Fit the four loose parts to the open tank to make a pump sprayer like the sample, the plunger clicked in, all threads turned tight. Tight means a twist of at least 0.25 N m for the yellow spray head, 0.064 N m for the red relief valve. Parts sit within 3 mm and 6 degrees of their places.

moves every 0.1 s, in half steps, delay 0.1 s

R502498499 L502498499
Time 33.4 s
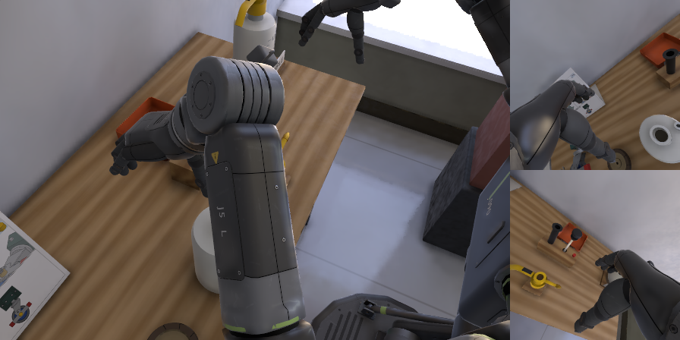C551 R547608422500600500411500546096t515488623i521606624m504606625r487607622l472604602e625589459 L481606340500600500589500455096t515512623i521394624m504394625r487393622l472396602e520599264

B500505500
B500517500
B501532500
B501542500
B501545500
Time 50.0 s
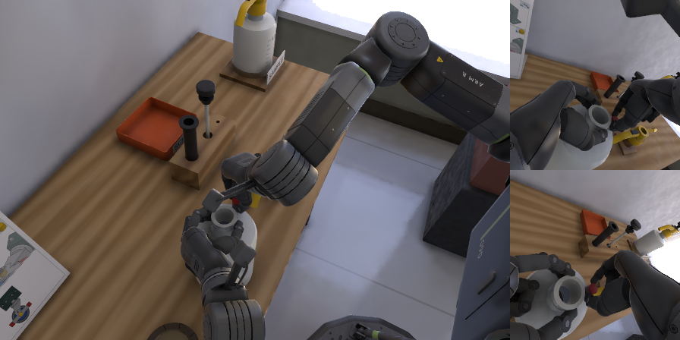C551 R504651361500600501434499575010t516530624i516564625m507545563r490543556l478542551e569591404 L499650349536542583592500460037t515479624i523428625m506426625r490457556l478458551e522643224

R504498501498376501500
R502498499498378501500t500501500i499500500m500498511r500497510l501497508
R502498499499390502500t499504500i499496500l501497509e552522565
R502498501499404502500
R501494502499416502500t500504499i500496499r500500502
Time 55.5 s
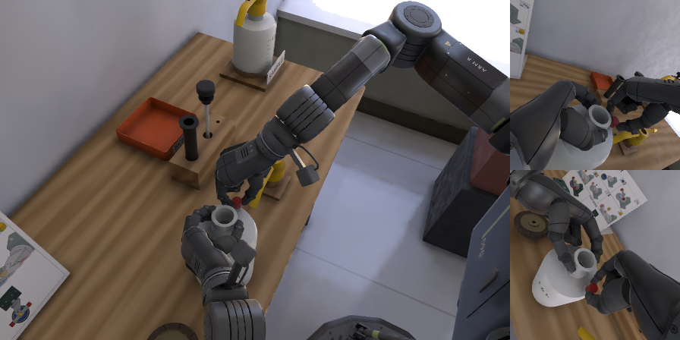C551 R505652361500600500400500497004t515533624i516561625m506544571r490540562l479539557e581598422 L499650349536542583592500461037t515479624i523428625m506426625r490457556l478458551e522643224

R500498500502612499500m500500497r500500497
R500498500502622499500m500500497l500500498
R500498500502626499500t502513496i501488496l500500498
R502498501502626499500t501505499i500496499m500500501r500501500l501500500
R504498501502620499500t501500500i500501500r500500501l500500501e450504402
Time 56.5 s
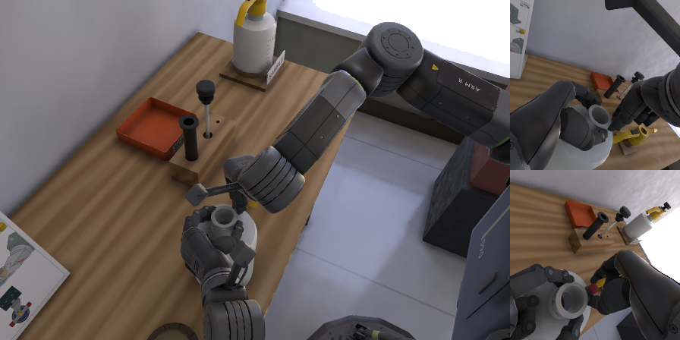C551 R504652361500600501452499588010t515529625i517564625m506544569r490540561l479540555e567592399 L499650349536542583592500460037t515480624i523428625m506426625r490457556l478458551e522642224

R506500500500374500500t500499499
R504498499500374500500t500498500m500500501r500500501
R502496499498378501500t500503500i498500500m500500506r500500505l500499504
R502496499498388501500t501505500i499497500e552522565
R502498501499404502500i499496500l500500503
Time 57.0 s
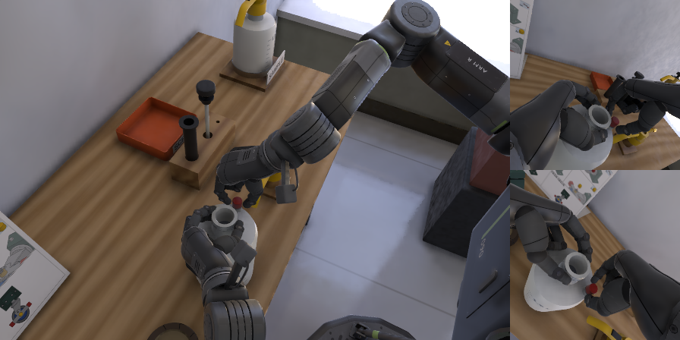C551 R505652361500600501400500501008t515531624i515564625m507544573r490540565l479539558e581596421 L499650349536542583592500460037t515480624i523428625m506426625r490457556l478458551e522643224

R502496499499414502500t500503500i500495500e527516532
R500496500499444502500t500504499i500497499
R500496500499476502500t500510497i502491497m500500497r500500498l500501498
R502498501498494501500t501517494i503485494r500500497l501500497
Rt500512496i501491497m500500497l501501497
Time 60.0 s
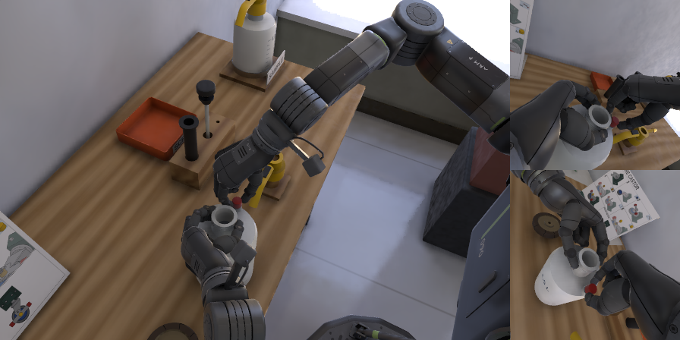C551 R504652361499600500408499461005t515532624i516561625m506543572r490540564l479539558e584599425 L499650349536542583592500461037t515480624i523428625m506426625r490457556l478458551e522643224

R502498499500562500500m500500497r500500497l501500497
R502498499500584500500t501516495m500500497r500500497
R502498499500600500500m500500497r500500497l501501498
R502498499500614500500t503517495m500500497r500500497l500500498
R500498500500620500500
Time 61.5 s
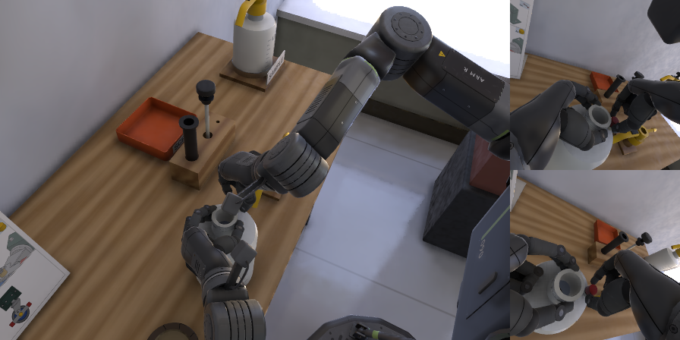C551 R504652361500600501419499559010t513529624i516563625m506544568r490540560l478540554e572593409 L499650349536542583592500460037t515479624i524428625m505426625r490457556l478458551e522643224

R502496499498378501500t502502500i499500500m500500506r500501506l500499505
R502498501498388501500e552518563
R502498501498402501500t502507499i500495499m500500504r500501503
R502494499499416502500t502513497i502489497m500500498r500500498l501501498
R500498500499444502500t502517495i503485495
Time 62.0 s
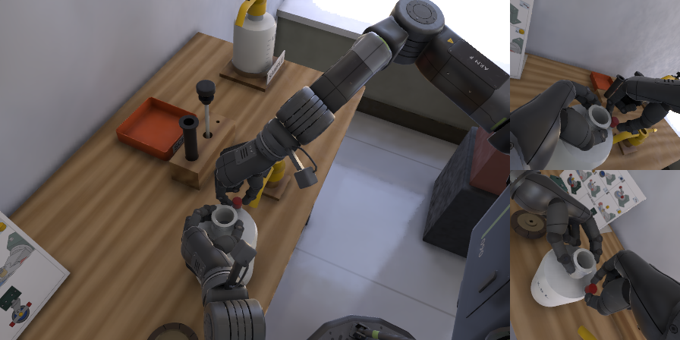C551 R505652361500600501405500470005t515532624i516561625m506543573r490541565l478539559e584598424 L499650349536542583592500461037t515479624i524428625m505426625r490457556l478458551e522643224

R501498502499480502500m500500497r500500497
R502498501498526501500t501517495i502485495m500500497r500500497l500500498e495504495
R502498499498564499500m500500497l500500498e486498487
R502498499500586500500m500500497r500500497l500501498
R502498499502600499500m500500497r500500497l501501498
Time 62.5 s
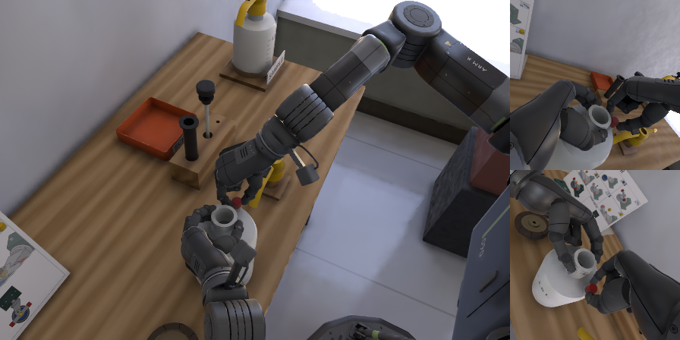C551 R504652361500600500400500496004t514532624i516560625m506543568r491540560l479540554e581598422 L499650349536542583592500461037t515479624i524428625m505426625r490457556l478458551e522643224

R502498499502612499500
R501498502500620500500m500500497r499501497l500501498
R501498502502624501500t503513496i501488496r500501498
R502498501502626499500t501505499i500496499m500501500r500500501l500499500
R502498501502622499500t501500500i500501500m500500502l500499501e446504396
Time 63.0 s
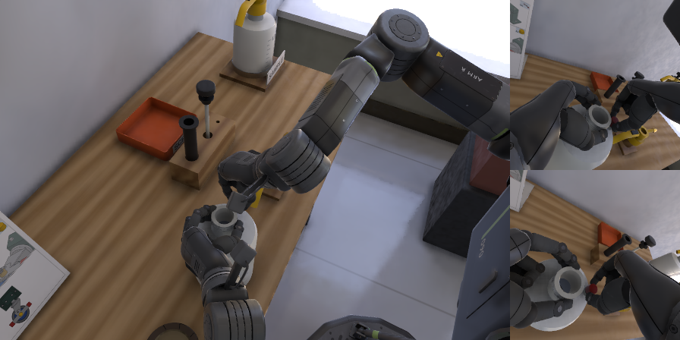C551 R504652361499600500447500585005t514532624i516560625m507544564r490541557l479541552e567594401 L499650349536542583592500461037t515479624i524428625m505426625r490457556l478458551e522643224

R504498501502582499500t500499500i500501500
R504498501502528499500t501499500i501502500
R505498503501462498500t500498500i500502500e513482519
R503498503499410498500t501498500i500502500
R504498501500382500500e551490592
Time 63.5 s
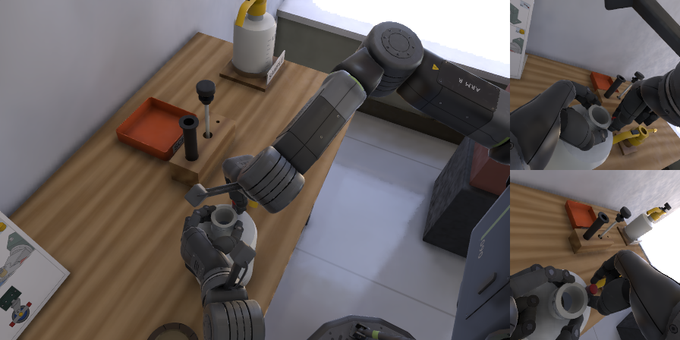C551 R504652361500600501452499588010t514529625i516564625m507544566r491541559l478540553e567592399 L499650349536542583592500460037t515479624i524428625m505426625r490457556l478458551e522643224

R504498501498374501500i500500499
R504498501498376501500i500499500
R502498499498380501500t501503500i499501501m500500508r500500507l500499507
R502496499499388502500t501505500i499499501e552520563
R502496499499402502500i500496500
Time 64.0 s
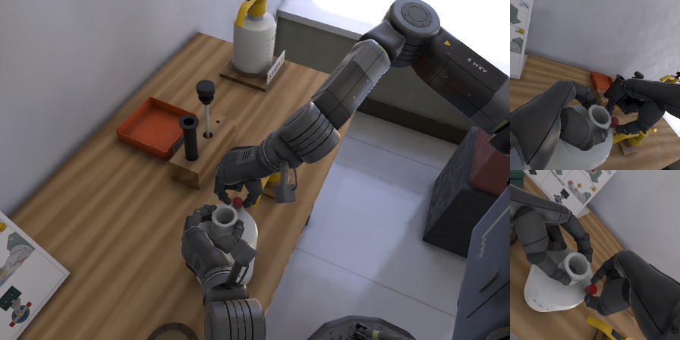C551 R504652361500600501400500500009t515530625i515565626m507543572r491540564l478539558e581595421 L499650349536542583592500460037t515479624i524428625m505426625r490457556l478458551e522643224

R501496502499414502500t500503499i500497499l501500501
R501496502499444502500t500508497i501492497m500500498r499500498l501500498
R501498502499480502500t501515495i502487495m500500497r500500497
R502498499498526501500t501517494i502486495m500500497l501500497e495502495
R502498499499564498500m500500497r500500497e483500484
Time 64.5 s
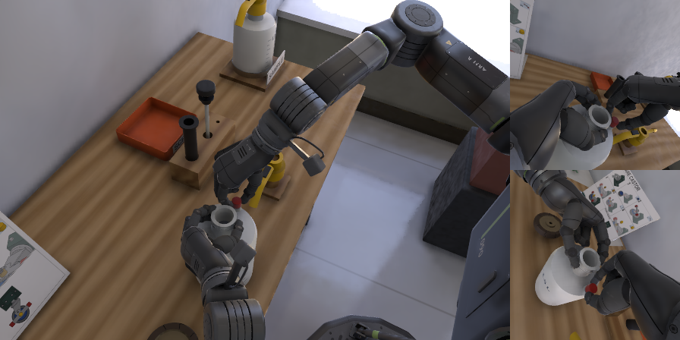C551 R504652361499600500406499467005t516533624i516561624m507544571r490540563l479539557e584599425 L499650349536542583592500461037t515479624i524428625m505426625r490457556l478458551e522643224

R502496499500586500500t501516495m500500497r500500497l500500497
R500496500500602500500i502486495m500500497
R502500499500612500500m500500497r500500497l500500498
R500498500502620499500m500500497l500501498
R500498500502626499500t502513496i502489497l500500498
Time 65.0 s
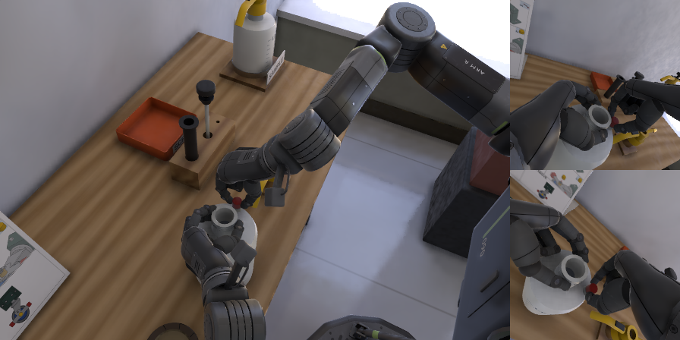C551 R504652361500600500416500554005t514533624i516561624m507544567r491540559l479540554e573595411 L499650349536542583592500461037t515479624i524428625m505426625r490457556l478458551e522642224

R502498499502626499500t501505499i501496499m500500501r500500501l501500500e439494394
R502498501502622499500t501500500i500501500l500500501 Li497519495m501518495
R504496501502580499500t501499500i500501500
R504496501502528499500t501498500i500502500l500500501
R503498503502462499500e515474519
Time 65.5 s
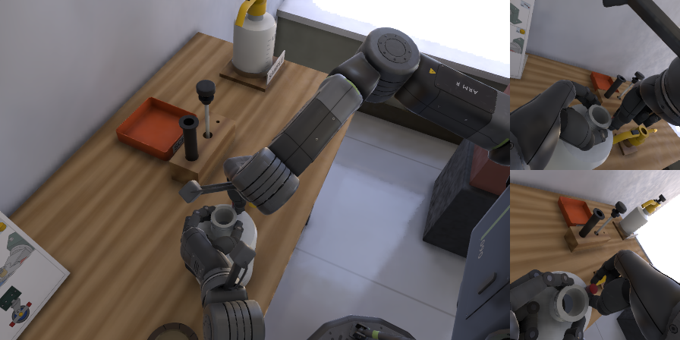C551 R504652361500600501480499598008t514530624i516563625m507544568r491540560l479540554e563595393 L499650349536542583592500461037t515479624i524428625m507426625r490457556l478458551e522643224

R503498503500410500500
R505496503500382500500t500499500m500500501r500500501l500500501e551490592
R506500500500376500500i500499500
R504500501500376500500
R502496499498378501500i499501501m499500506r499500505l500499504
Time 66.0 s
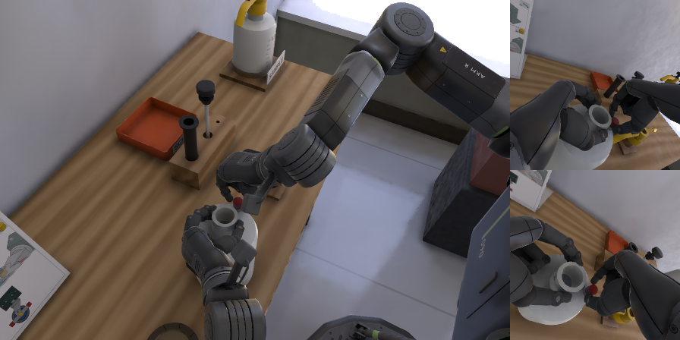C551 R504652361500600501408500540010t515529624i516563625m507544568r491540561l479540555e575594414 L499650349536542583592500460037t515480624i524428625m507426626r490457556l478458551e522643224

R502496499498388501500i499498501e554520566
R502498501498402501500i500497500
R501496502499414502500t501506499i501495499m500500501r500500501e526514530
R500496500499444502500t501513497i501490497m500500497r500501498l501501498
R500496500499476502500t501518495i502485495r500500497
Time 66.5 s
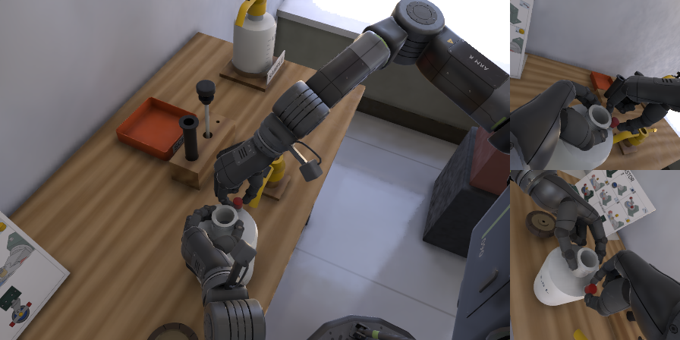C551 R504652361499600501408499462006t515531624i516561625m506544573r490540565l478539559e584597425 L499650349536542583592500461037t515479624i524428625m507426626r490457556l478458551e523642224

Rt501518495i503485494m500500497r500500497l501501497
Ri503485494m500500497r500500497
R502496501498504501500m500500497r500500497l501500498
R504498501500532500500m500500497r500500497l500500498
R504498501500564500500m500500497l500500498e487480483
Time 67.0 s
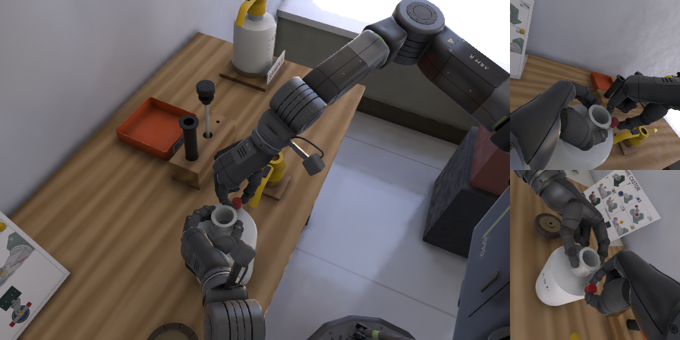C551 R504652361499600500405499467005t515532624i517560625m506544568r490540561l479540555e584597425 L499650349536542583592500461037t515479624i524428625m507426626r490457556l478458551e523642224

R502498499500584500500m500500497r500501497l500500498 Lt504464487m499518494
R502498499500600500500
R500496500502612499500t504517495m500500497r500501498l500501498
R501498502502622499500
R502498501502624499500t503514496i501488496r500501499
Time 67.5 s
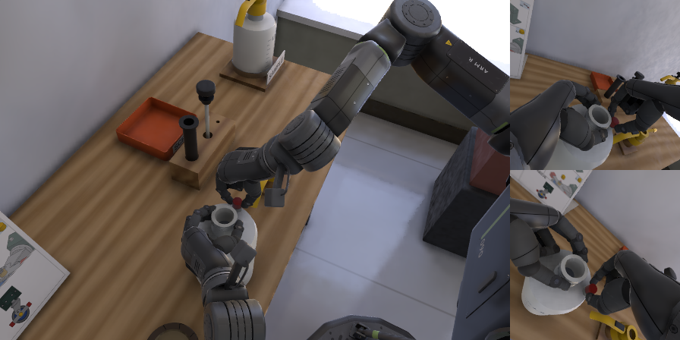C551 R504652361500600500416500555005t514532624i517559625m506544564r490541557l478541552e574591410 L499650349536542583592500461037t515479624i524428625m507426626r490457556l478458551e522643224

R502498501502626499500t501506499i500496499m500500501r500501500l500499500
R504498501502622499500t499500500i500501500m500500502r500500501l500499501
R504498501502582499500t500499500i500501500r500499501e465522437
R504498501502530499500t501499500i500502500
R504498501500462500500t501498500i500502500
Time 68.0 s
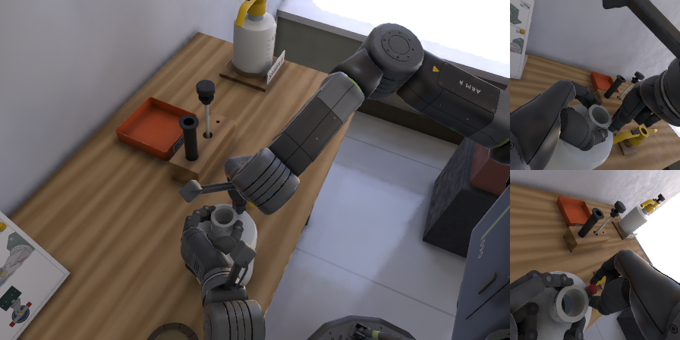C551 R504652361500600501480499598008t513529625i516562625m506544565r490541558l478540553e563594393 L499650349536542583592500461037t515479624i524428625m507426626r490457556l478458551e522643224

R505498503499408498500i500502500
R505498503499380498500i500501500e550502597
R504498501500376500500t501499500i500501500m500500502r500500502l501500502
R504498499498378501500
R503498497498378501500t502504500i499500500m500500508r500499508l501499507
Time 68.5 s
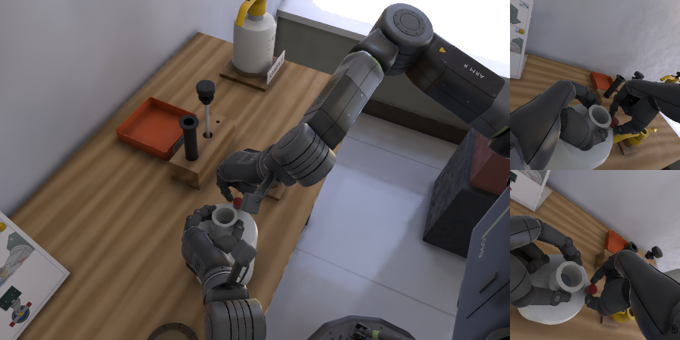C551 R505652361500600501409500540011t514528625i516564625m506544567r490541560l479540554e575594414 L499650349536542583592500460037t515479624i524428625m507426626r490457556l478458551e522643224

R502498499499390502500t501506500i499497500e554518564
R502496501499402502500l500500504
R501496502499414502500t501502499i499500500m500500502e527514532
R500498500499444502500t501507497i501494498m500500499r500500499l500500499
R500496500498482501500t501513496i502488496m500500497r500500497l500500497
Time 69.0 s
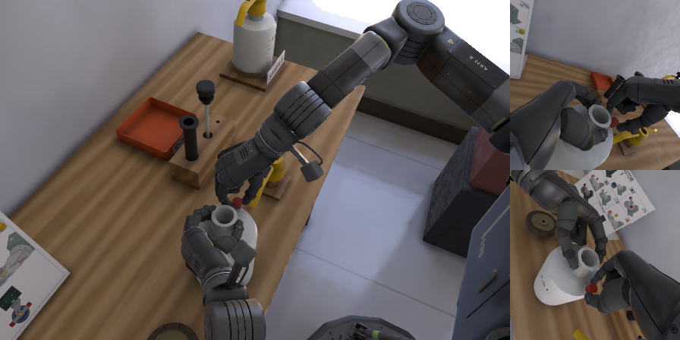C551 R505652361499600501407499462006t516532624i515563625m506544574r490540566l479539560e584598425 L499650349536542583592500461037t516479624i524428625m507426626r490457556l478458551e522643224

R502496499498526501500t501518494i503485494l501500497
R502496499498562501500i502486495m500500497r500500497
R502498499500584500500t501514495i502488496m500500497r500500497l501501497
R502498499500600500500t501512496i501490497m500500497r500500497
R501498502500614500500t502515495i502488496m500500497r500500497l500500498
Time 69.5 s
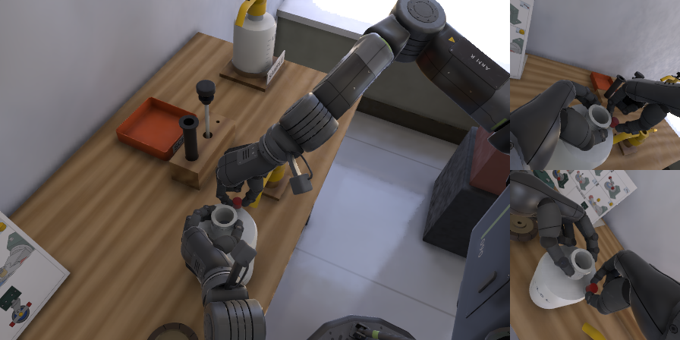C551 R505652361500600500401500515005t515533624i516561625m507544569r490540561l479540555e580593419 L499650349536542583592500461037t516479624i524428625m507426626r490457556l478458551e522643224

R501498502502622499500t502517495i502486496m500500497r500500497l500500498
R500498500502624499500t502513496i502489496
R502496499502626499500t500505499i500496499m500500501r500500501l500501500
R502496501502620499500t501500500i499501500l500500501e444526405
R504498501502582499500t501499500i500502500
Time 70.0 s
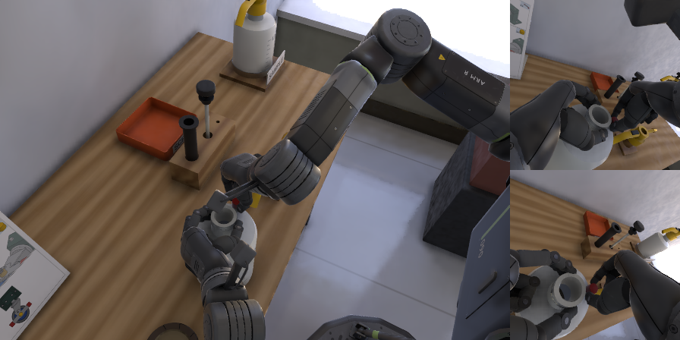C551 R504652361499600501467499594006t514531624i516562625m507544567r491540560l479540554e565592395 L499650349536542583592500461037t516479624i524428625m507426626r490457556l478458551e522643224

R504500501499530498500t501499500i500502500
R505500503499462498500
R505500503499408498500
R505498503500382500500e549496593
R504498501500374500500t500500499i500499500
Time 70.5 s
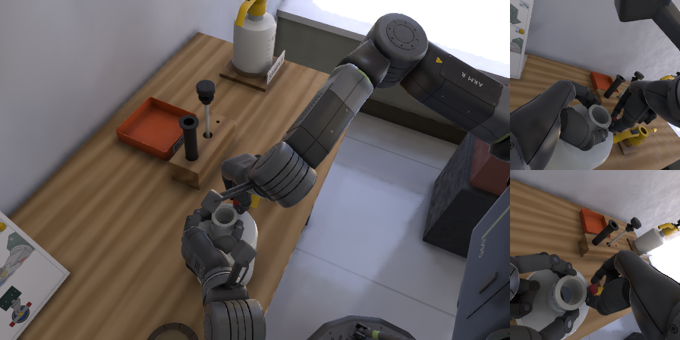C551 R504652361500600501435499576009t515530625i516563625m507544568r491540560l479540554e569592404 L499650349536542583592500460037t516479624i524428625m507426626r490457556l478458551e522643224

R504498499498376501500
R502496499498378501500t499501500i499501501m500499506r500501506l500499506
R502496499498388501500t500499501i500497501e554518566
R502498501499404502500t500501500i500499500l500500504
R501496502499416502500t500509498i501490497m499500500r499500499l500501500
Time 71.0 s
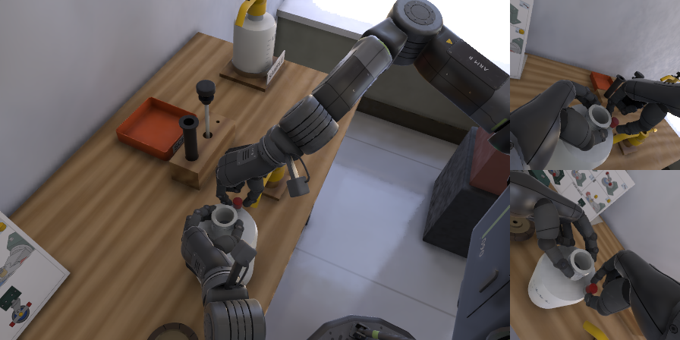C551 R505652361500600501401500485008t515530624i516562626m507543574r491541566l479539560e583596423 L499650349536542583592500460037t516479624i524428625m507426626r490457556l478458551e522642224

R501498502498444501500t501517495i502485494m500500497r499500497l501500497
R500496500498480501500t501518495i503483494l501500497
R502498499498526501500m500500497r500500497e495502495
R504498499498564501500m500500497r500500497l501500497e486498485
R504498499500584500500m500500497
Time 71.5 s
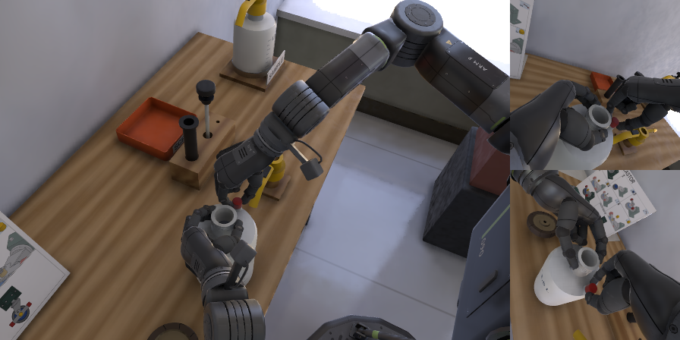C551 R505652361500600500402500481004t514533624i517560625m506543570r490540562l479539556e583599424 L499650349536542583592500461037t516479624i524428625m507426626r490457556l478458551e522643224

R502498499500600500500m500500497r500500497l500500498
R500498500500612500500t504516494m500500497r500501497l500500498
R500498500502622499500
R500498500502624499500t504513496i501487496m500500498r500500498
R502498499502628499500t501505499i500495499m500500501r500499500
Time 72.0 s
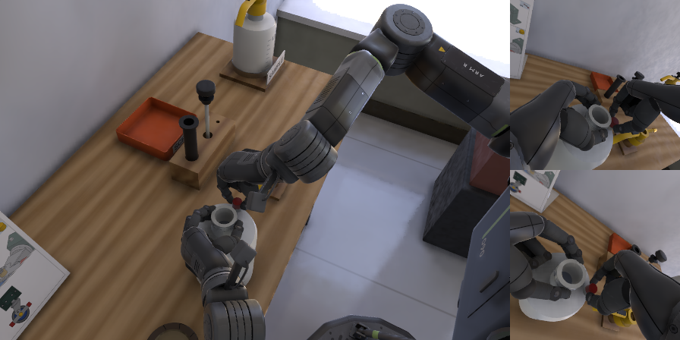C551 R504652361500600500430500572004t514532624i516560625m507543566r490541558l479539553e570594406 L499650349536542583592500461037t516479624i524428625m507426626r490457556l478458551e522642224

R502498499502622499500t499500500i500501500r500499501l500500501e448500396
R504498501502582499500t500499500i501502500
R504496501502528499500t501499500r500500501
R505496503502462499500t501498500i500502500
R503498503500408500500i500502500
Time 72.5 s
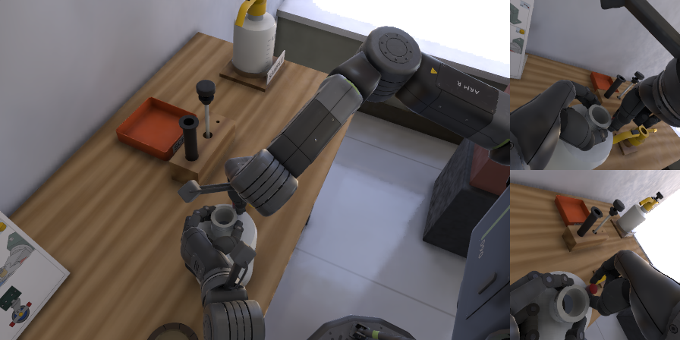C551 R504652361500600501471499596008t513530624i517563625m507543567r490540559l478539554e564594395 L499650349536542583592500460037t515479624i524428625m507426626r490457556l478458551e522643224

R505498503499380498500 Lt505465488m499519493
R504498501499376498500
R504498499500376500500
R504498499498378501500t502502500i498500500m500500507r500500507l501500506
R502498499498390501500t502505500i499496500e555520568
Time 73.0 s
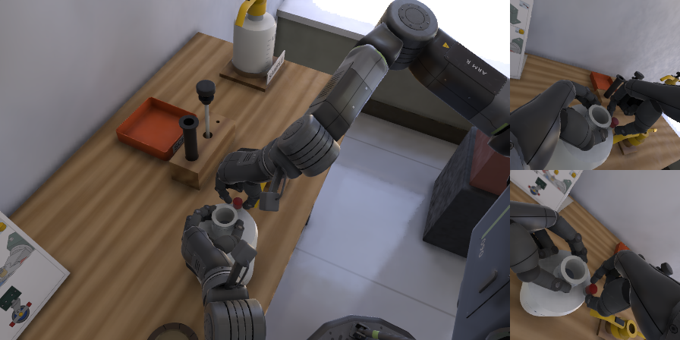C551 R505652361500600501402500520010t514529624i516564625m507543568r490540561l479539555e578594418 L499650349536542583592500460037t516479624i524428625m506426625r490457556l478458551e522643224

R502498501498402501500i499496500
R500496500499414502500t501501500i500499500l500500501
R500498500497444503500t501506498i501494498m500500499r500501499l500500499
R501498502496482501500t500513496i502487496m500500497r500500497l500500497
R502498501498526499500t500514496i502487496e495502495
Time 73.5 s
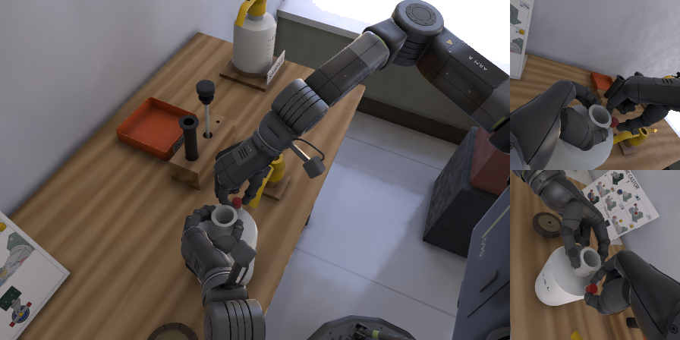C551 R505652361499600500408499462005t516532624i516561625m507543572r490540565l479539558e584599425 L499650349536542583592500461037t516479624i524428625m506427625r490457556l478458551e522643224

R502498501500562500500t500508498i501493498m500500497r500500497l501500497e483500484
R502498499500584500500t500505498i500495498m500500497r500500497
R502498499500600500500t500506498m500500497r500500497l501501498
R500498500500614500500t501509497i501492497m500500497r500500497l500500498
R500498500502622499500t501511497i501490497m500500497r500500497l500500498
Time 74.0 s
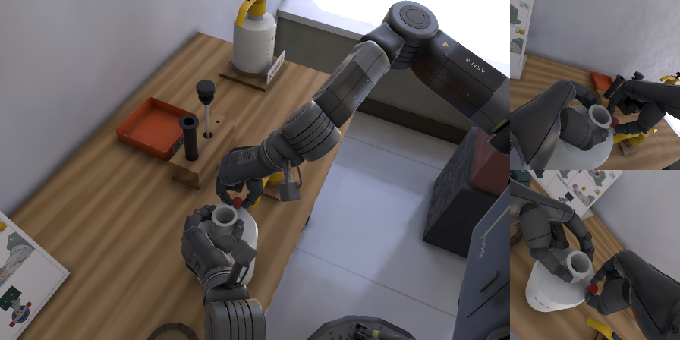C551 R505652361500600500406500535005t515532624i516561625m507544568r491540560l479540555e576596416 L499650349536542583592500460037t516479624i524428625m506427625r490457556l478458551e522642224

R501498502502624499500t501510497i501492497l500500498 Lt503464488i498518495
R502498501502624499500t500504499i500497499m500500501r500500501l500501500e442492397
R504498501502620499500t500499500i500501500l500500501
R504498501502582499500t500499500i500502500
R504498501500530500500t501498500i500502500
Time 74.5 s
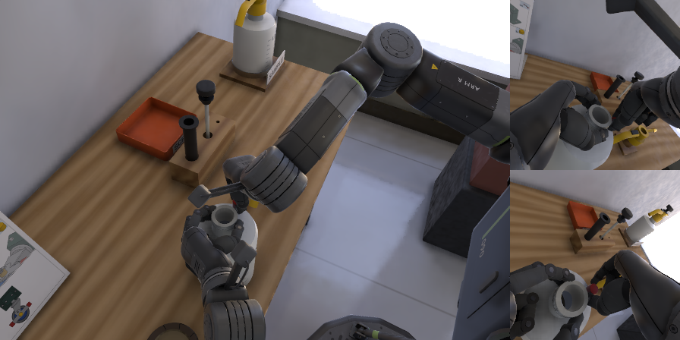C551 R504652361500600501479499598007t515531624i516562625m507544568r491540560l479540554e563595393 L499650349536542583592500460037t516479624i524428625m506427625r490457556l478458551e522643224

R502498501500462500500e516478523
R504498501500408500500
R504498501500380500500m500500501r500500501l501500501e551492594
R504498501498376501500t500499500i500501500m500500502r500500502l500500502
R502498501498374501500
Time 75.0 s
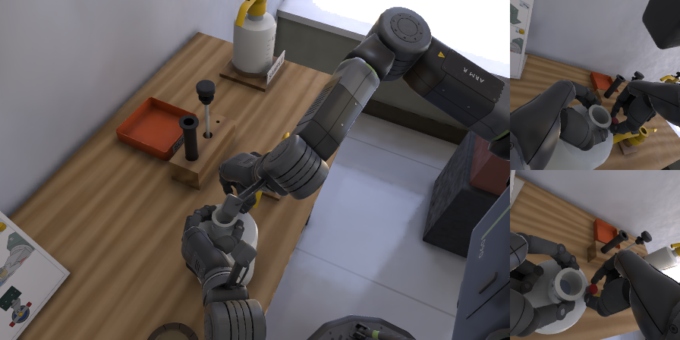C551 R505653361500600501420499560009t516529624i516564625m507544569r491540561l479540555e572593409 L499650349536542583592500460037t516479624i524428625m506427625r490457556l478458551e522643224

R502496499500378500500t499501501i499501501m499500506r499500505l500499504
R502496499500388500500t499504501i499498501e554514564
R502498499498402501500i500497500l500500503
R502496501497414503500t500505500i501494500r500501501e529512532 Le500500500
R502498501497444503500t500505498i500496499
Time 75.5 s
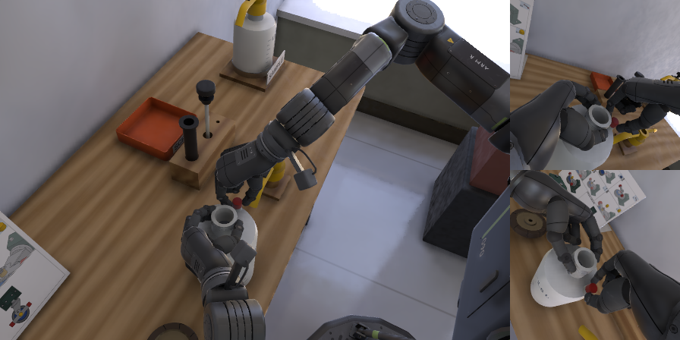C551 R505653361500600501405500470007t515531625i515563626m506543574r490540566l479539560e584597424 L499650349536542583592500460037t516479624i524428625m506427625r490457556l478458551e522643224

Rt501511496i502490497m500500497r500501498l500500498
R500496500498496501500t501517494i503484494r500500497l501500497
Rt501518494i503484494m500500497r500500497
Ri502484494m500500497r500500497l501501497
Rt500512496i501489496m500500497r500500497
